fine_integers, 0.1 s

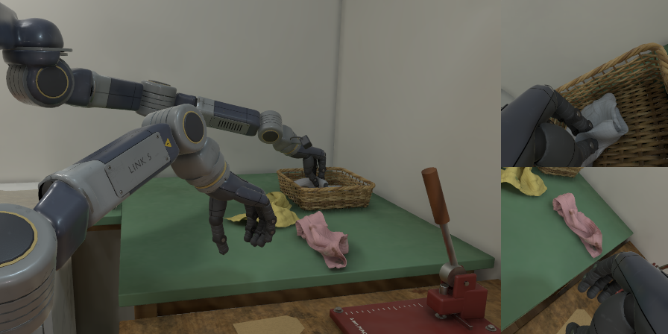R 481 -34 98, 4 10 -99, 79 60 9, 40, tips 15 19 125, 21 74 126, 4 74 126, -13 75 121, -27 77 110. L 717 538 55, 23 15 -96, -80 -53 -28, 0, tips 18 -40 123, 23 -53 126, 8 -50 126, -13 -47 122, -28 -49 109. Base. Camera 471 -773 385, 4 98 -21, 100 -4 2
48098,-3400,9795,-13882,-28015,-1606,3980,1490,1932,12452,2099,7405,12562,396,7420,12588,-1252,7477,12129,-2729,7665,10958,71711,53801,5548,-25447,13657,-1975,0,1777,-4020,12340,2274,-5275,12643,817,-5005,12632,-1273,-4716,12174,-2789,-4865,10871,0,0,0

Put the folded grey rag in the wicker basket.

48089,-3392,9798,-13881,-28014,-1609,4007,1503,1908,12453,2096,7411,12559,399,7426,12585,-1249,7483,12126,-2725,7683,10957,70938,53298,4697,-25907,13768,-1569,0,2022,-7536,10399,1801,-2737,11408,453,-3790,11937,-1271,-4706,12171,-2785,-4868,10870,3,-10,-2
